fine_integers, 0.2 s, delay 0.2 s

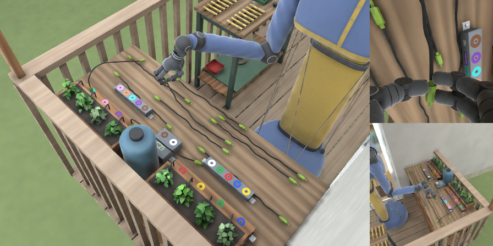R 619 -556 927, 27 -24 -93, 89 -30 34, 5, tips 0 -15 157, 15 10 160, -15 15 159. Base. Camera 1377 342 2195, -41 -41 -81, -70 71 0
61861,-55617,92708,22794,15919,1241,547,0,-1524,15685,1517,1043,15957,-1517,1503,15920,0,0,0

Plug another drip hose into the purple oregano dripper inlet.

59964,-61475,94070,23334,10544,3209,34,0,448,14338,1517,-828,14827,-1517,-364,14864,-6,-3,-4
